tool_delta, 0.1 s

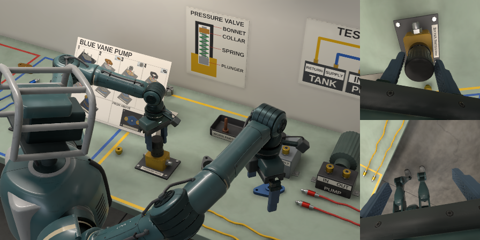R 182 961 966, 0 100 0, 29 0 -96, 110. L -98 1259 1492, -1 100 -1, -75 -1 -66, 54. Base. Camera 1363, -1 61 79, 100 1 0

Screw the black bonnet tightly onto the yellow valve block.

R500500500 L500500500500500440500 B500500500
